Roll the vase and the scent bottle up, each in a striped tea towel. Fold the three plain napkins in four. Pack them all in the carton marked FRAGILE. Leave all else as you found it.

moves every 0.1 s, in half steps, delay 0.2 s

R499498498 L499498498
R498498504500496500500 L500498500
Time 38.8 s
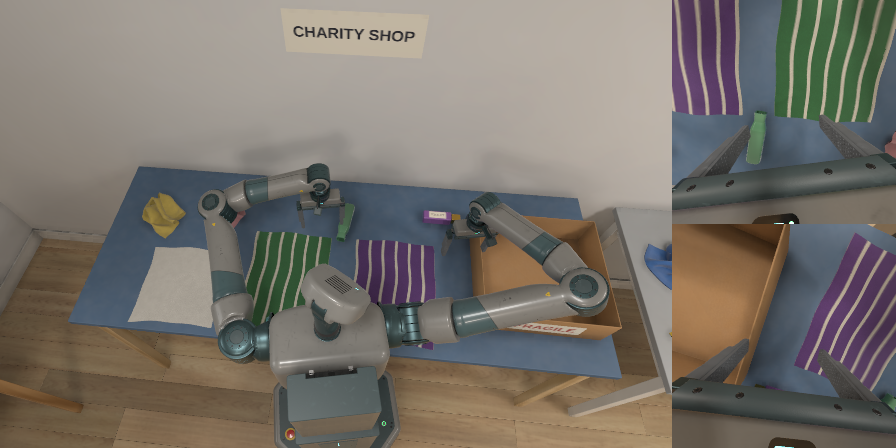C557 R607821428500600500401500489128e649739355 L485823458500600500401500489128e404775442

R497498512500492500496 L504498502500502500496e504486499
R493498525500486500500 L509498508500506500500e510480500
R491498539500478500497 L512498513500508500497e516476501
R490498550500472500500 L517498517500510500500e520484503
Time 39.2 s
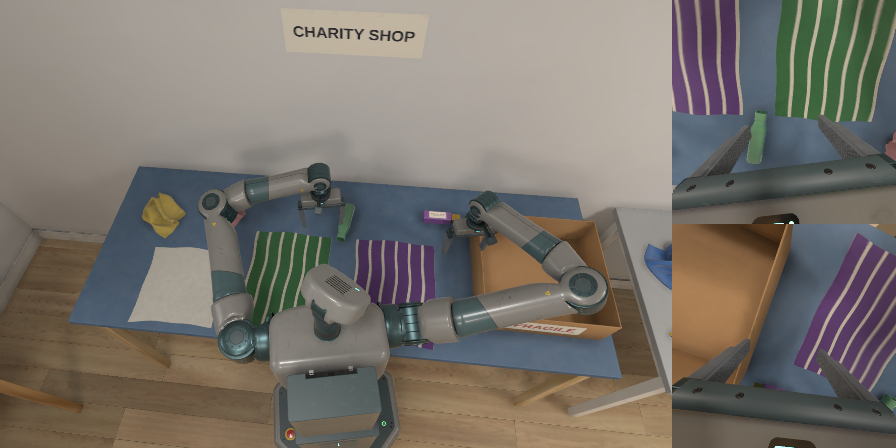C557 R607821431500600500401500485124e649740358 L486824459500600500400500491124e405773442

R489498556502468499497 L520500520502510499497
R487498557503466500500 L521500522502510499500
R489498556503466500496 L520500520502510499496
R490498554501466502500 L519500519500512500500
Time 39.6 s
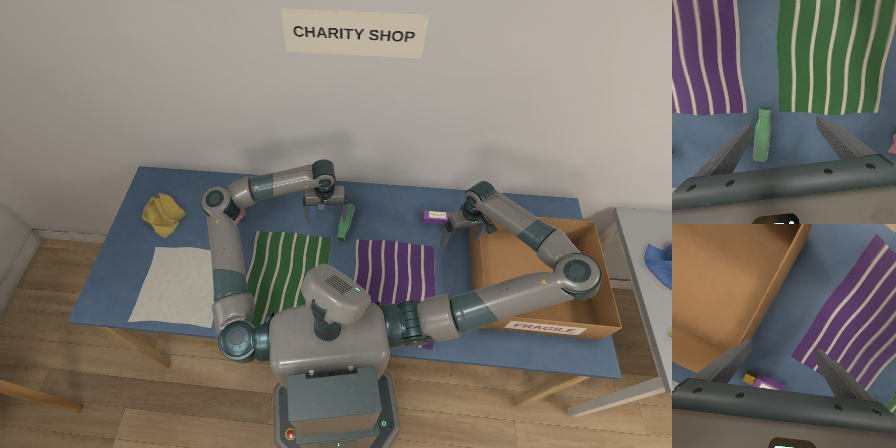C557 R605821441500600499406500466118e648740368 L490824463500600500400500497118e409771442

R490498554500466500497 L520500517500512500497
R491498552502466499500 L520500520500512500500
R491498552503466500497 L519502519502510499497
R491498549503466500500 L519502519502510499500
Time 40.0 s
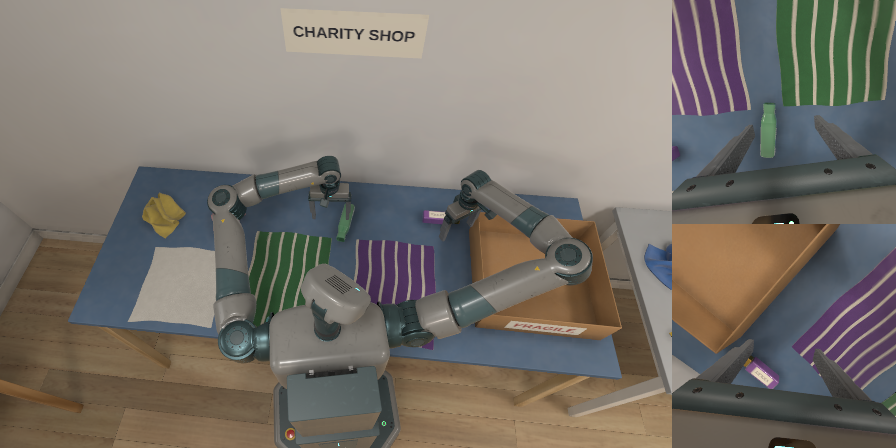C557 R604821451500600499416500446111e645738378 L494824467500600499400500504111e413771443

R493498548503466500497 L517502517502510499497
R493500548503466500500 L517502517500512500500
R493500545500466500497 L517502517500512500496
R493500545500466500500 L517502517502512499500
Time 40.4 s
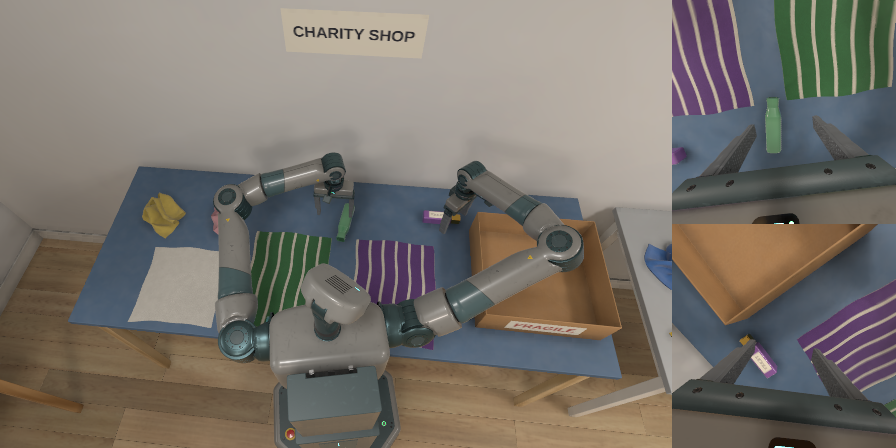C557 R603821460500600500429500429105e641737386 L497825470500600500401500511105e418772444

R492500543502466499496 L516502515502510499497
R493500540503466500500 L515504514502510499500
R494502539503466500496 L515506514501508502496
R496510538503466500500 L516512515501506502500
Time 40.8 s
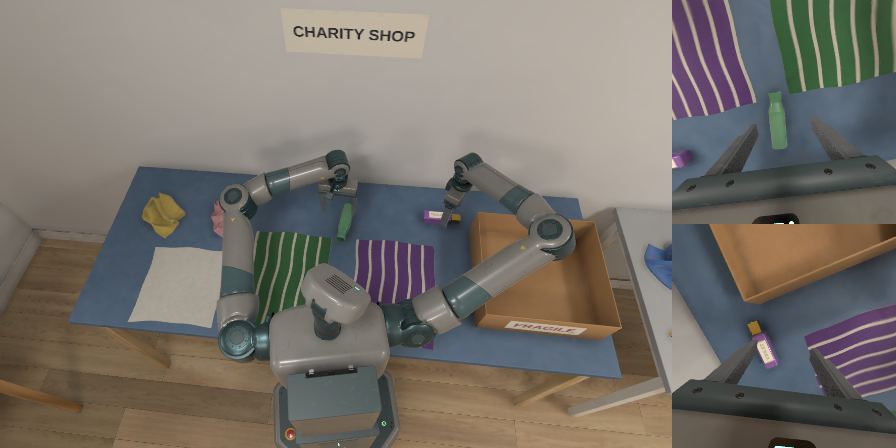C557 R601822468500600499446500416098e638736393 L501826474500600500402500518098e422772445

R497522537502466499496 L516518515500504500496
R498536534500466500500 L515526514
R498544534500466500497 L514534512502502499497
R498550531501468502500 L513538510502504499500
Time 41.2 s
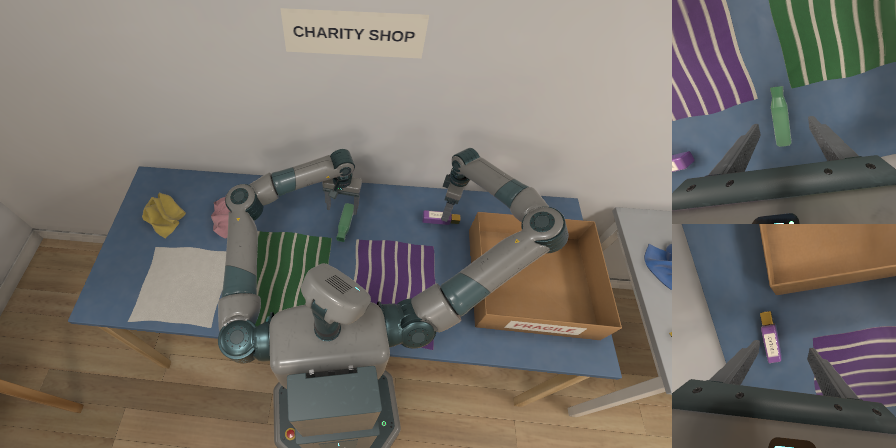C557 R601825475500600500463500407090e636738398 L504828477500600499402500521090e425773445

R500550527503470500500 L512538509
R501544522503474500500 L510532507
R499534516502480499500 L506524505
R499520508502488499500 L504516502
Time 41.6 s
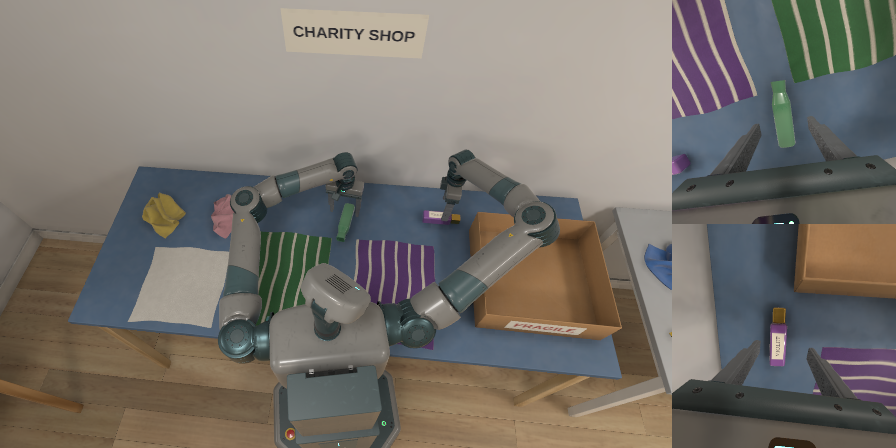C557 R601835481500600500485500401087e634743406 L506836479500600500403500523087e428778446

R498508504502494499497 L500508500500502500497
R497500500501498502497
hold
R498498497500500500500
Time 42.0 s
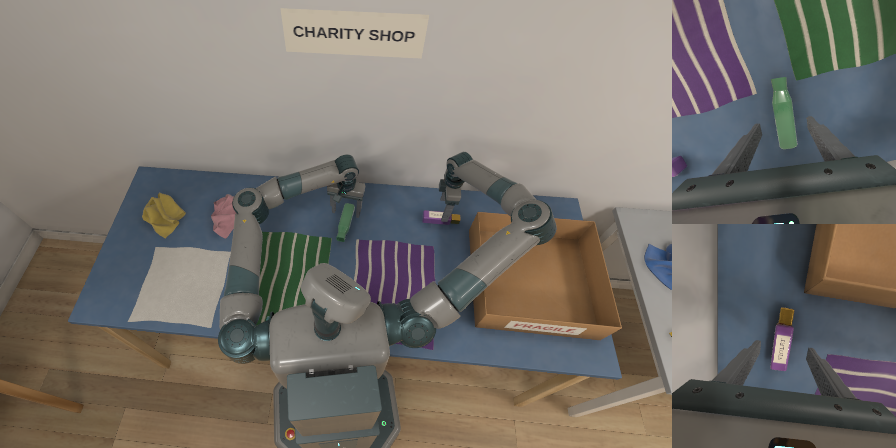C557 R601838483500600500490500400084e634744408 L507838480500600500403500524084e429780446

hold
hold
hold
hold
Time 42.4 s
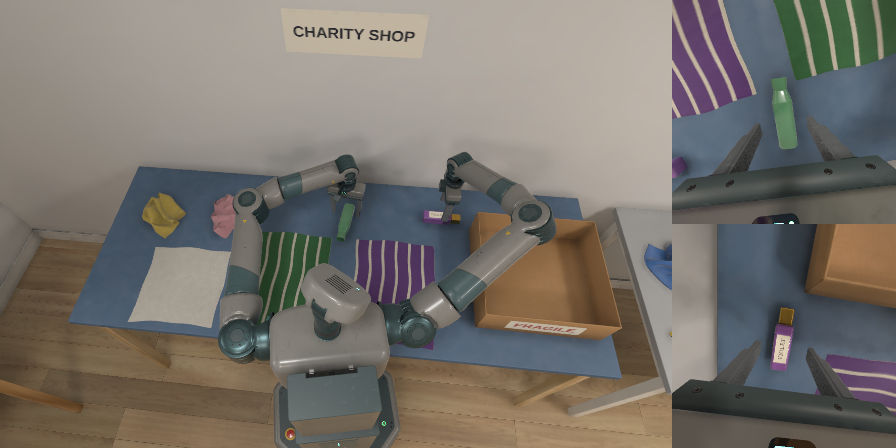C557 R601838483500600500491500400084e634744408 L507838480500600500403500524084e429780446

R499494496 L498496497
L496494495
hold
R498496497
hold
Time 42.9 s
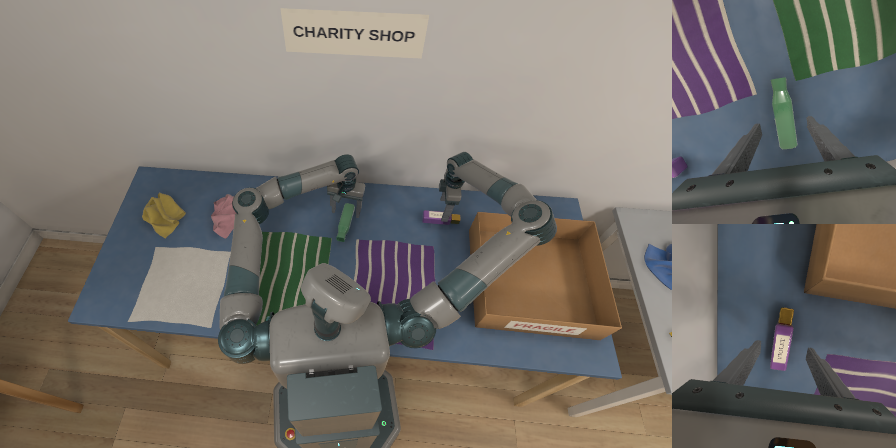C557 R601838482500600500490500400084e634744408 L507838480500600500403500524084e429779446

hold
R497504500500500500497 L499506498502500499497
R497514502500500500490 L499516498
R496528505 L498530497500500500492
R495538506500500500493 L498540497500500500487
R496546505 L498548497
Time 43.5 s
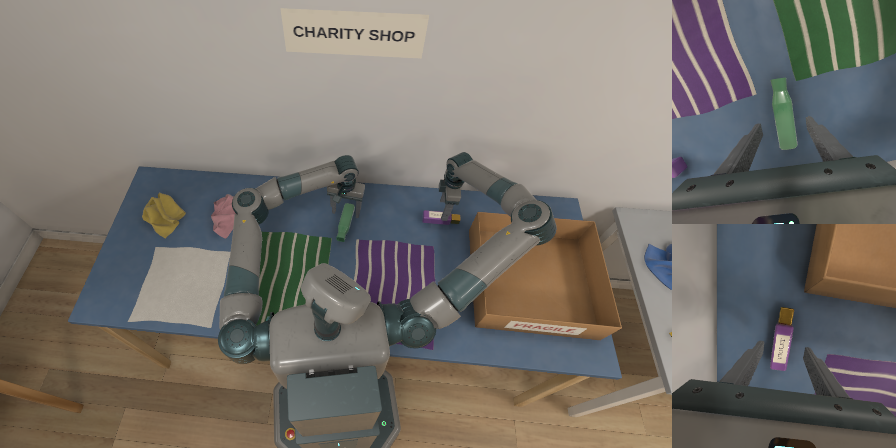C557 R601839483500600500490500400074e633744408 L507839479500600500403500524081e428780446

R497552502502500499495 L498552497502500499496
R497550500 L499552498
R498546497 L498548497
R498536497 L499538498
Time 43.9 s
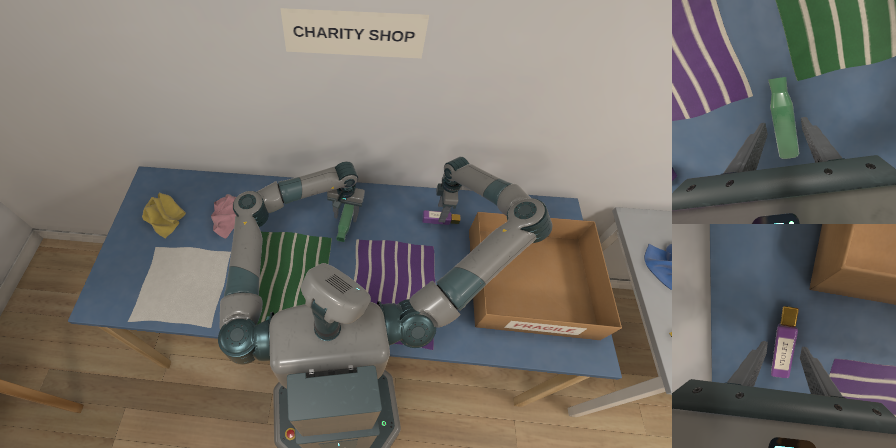C557 R601849484500600500490500400062e632748412 L507849479500600500403500524064e428787446

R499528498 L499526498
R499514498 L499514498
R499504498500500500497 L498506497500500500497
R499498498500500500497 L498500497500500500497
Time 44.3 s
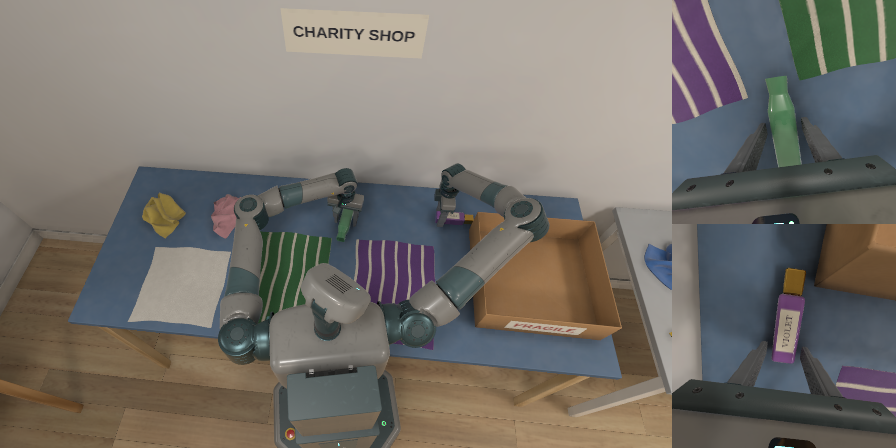C557 R601856484500600500490500400062e632750414 L507856479501600500403500524064e428790446

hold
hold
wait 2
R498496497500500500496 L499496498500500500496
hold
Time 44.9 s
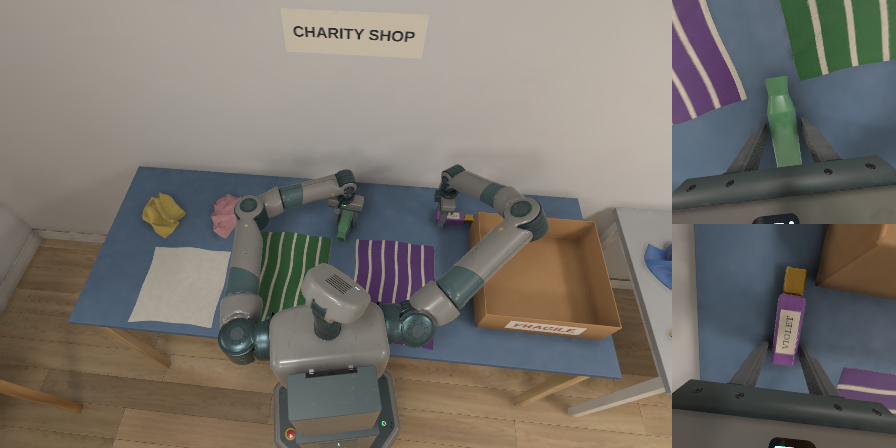C557 R601856484500600500490500400059e632750414 L507856479500600500403500524061e428790446

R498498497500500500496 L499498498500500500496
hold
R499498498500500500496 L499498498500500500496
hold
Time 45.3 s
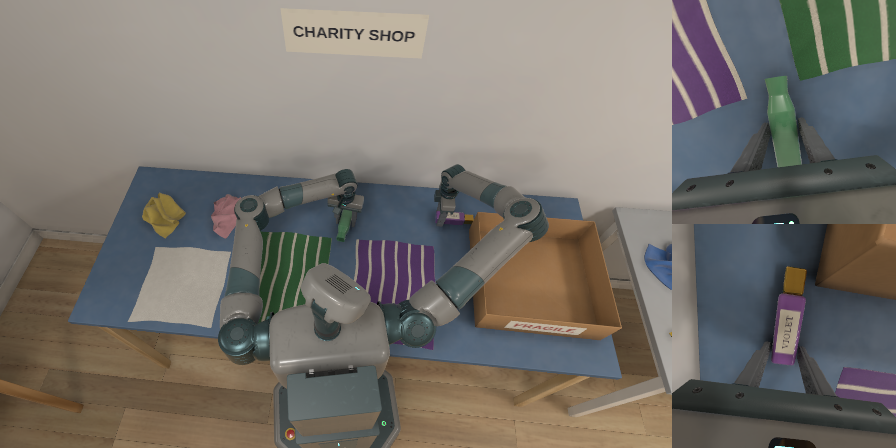C557 R600856484500600500490500400051e632750414 L507856479500600500403500524053e428790446

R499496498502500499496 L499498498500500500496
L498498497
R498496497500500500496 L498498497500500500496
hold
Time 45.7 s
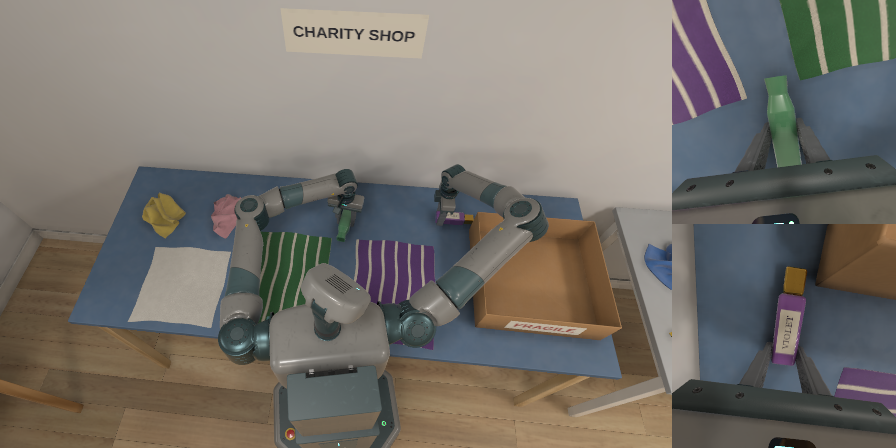C557 R601856484500600500490500400043e632750414 L507856479500600500403500524045e428790446

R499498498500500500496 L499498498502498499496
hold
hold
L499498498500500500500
